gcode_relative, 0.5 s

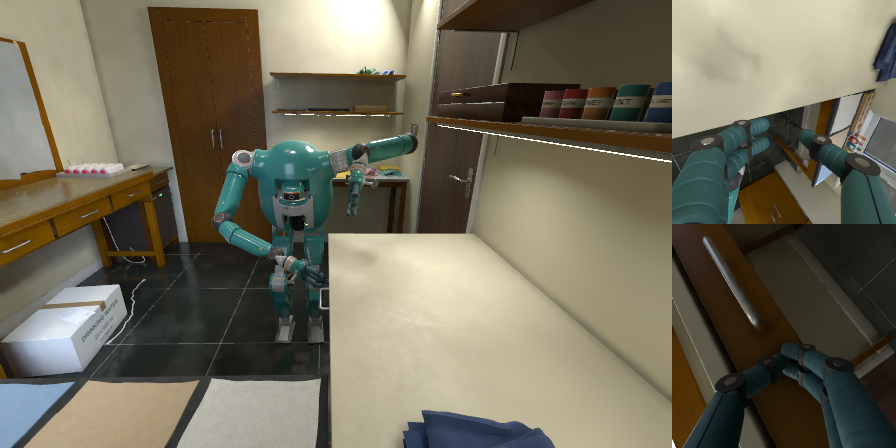R 557 161 719, 43 86 -27, -49 -3 -87, 0, tips 0 -3 145, 12 5 146, -12 5 146. L 512 258 996, 55 -16 -82, 83 0 56, 32, tips 0 25 145, 12 -24 146, -12 -24 147. Base. Camera 1572 162 1347, -93 3 -36, 3 100 1

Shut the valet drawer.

T1 G91 G1 X0.9 Y9.8 Z-0.3
T2 G91 G1 X0.0 Y0.0 Z0.0 A0.0 B0.0 C0.0 S31.7
